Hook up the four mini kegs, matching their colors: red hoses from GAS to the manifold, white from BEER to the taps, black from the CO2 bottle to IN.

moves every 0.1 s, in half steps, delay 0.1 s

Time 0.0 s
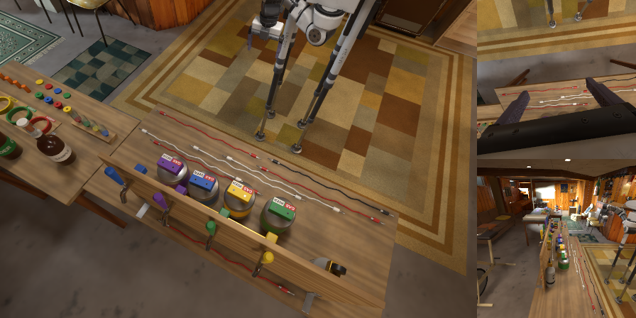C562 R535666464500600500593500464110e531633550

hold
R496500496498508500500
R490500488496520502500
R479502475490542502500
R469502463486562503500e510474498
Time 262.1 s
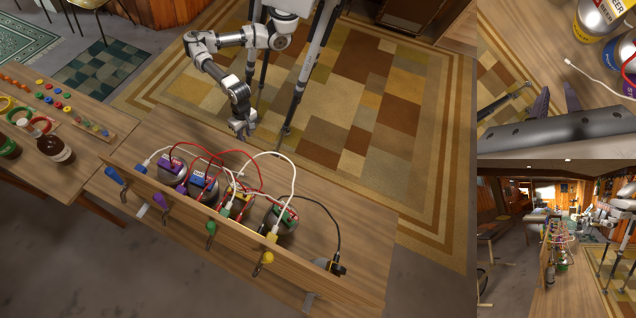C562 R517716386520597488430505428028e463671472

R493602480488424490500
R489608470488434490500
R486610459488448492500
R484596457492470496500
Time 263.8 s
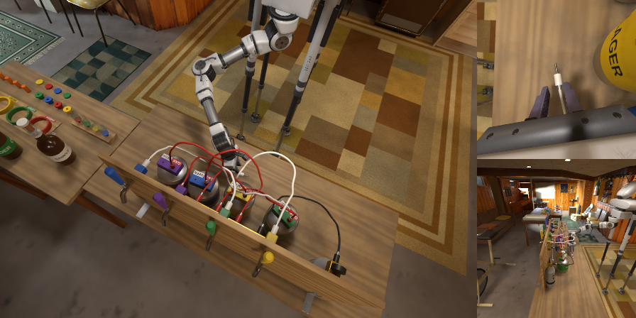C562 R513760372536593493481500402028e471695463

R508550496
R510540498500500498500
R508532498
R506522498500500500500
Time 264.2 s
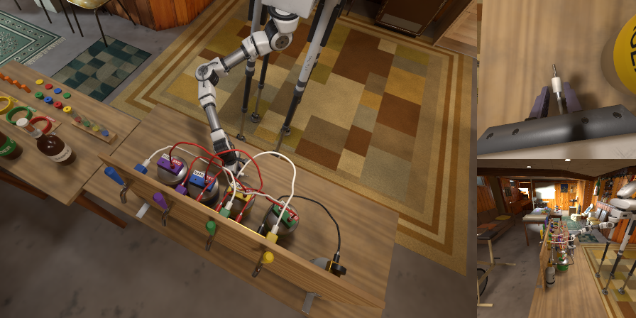C562 R515768371537592493480500402028e473699463

R506516498
hold
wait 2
R502504500500500500472
hold
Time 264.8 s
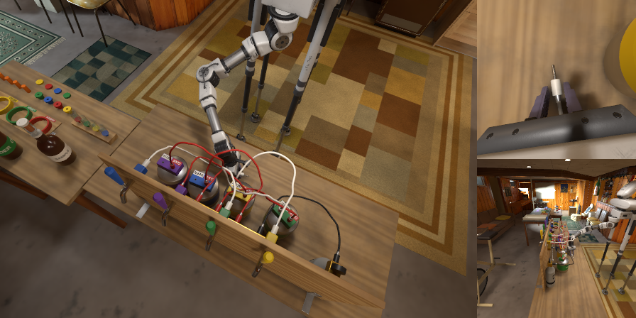C562 R515770371537593493481500402028e474700462

hold
hold
hold
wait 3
R500478500
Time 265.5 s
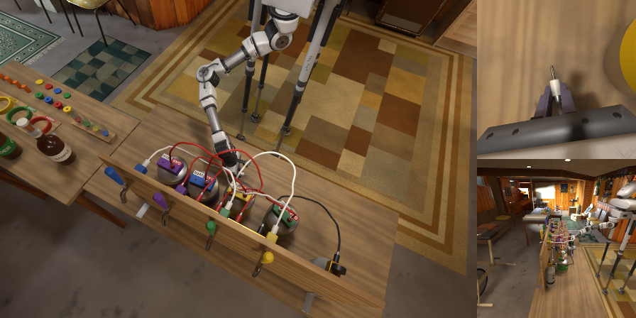C562 R515770371537593493481500402016e474700462

R500448500500498502500
R500406506494494506500
R503380514486486511500
R505366524475478519500e464438539
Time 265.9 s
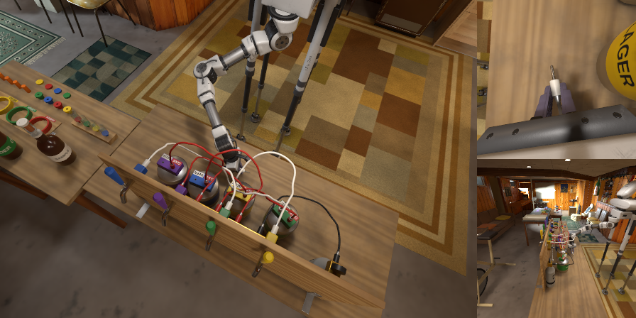C562 R516755372533594490485495401016e470693464

R509364530471472525500e468436541
R511366532469470529500
R509364530469470531500
R507364526471470533500
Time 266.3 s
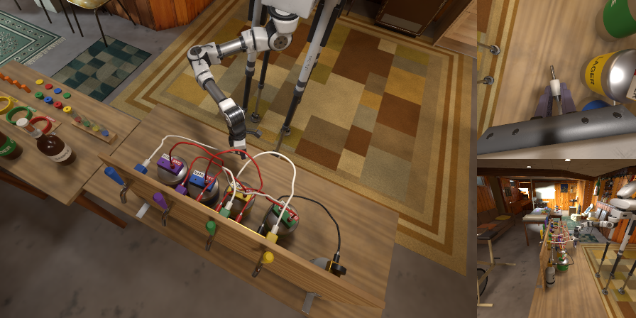C562 R518731378520595477505476403016e465683471

R505362522473470535500
R501360516475470535500e489416516
R498360512476470537500
R492358506476470539500
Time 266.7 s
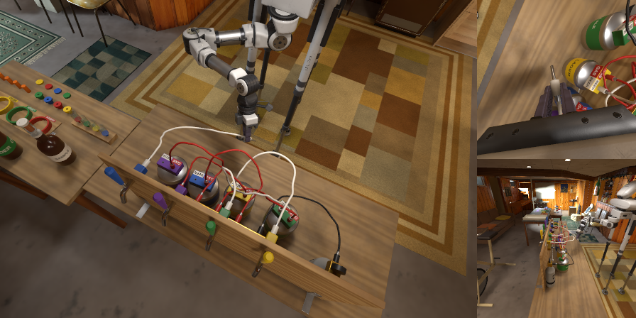C562 R519704383504592462532463413016e462665476

R486358501478470541500
R470360499478470543500
R450370498478470547500e506438538
R412404496480472551500e501470562
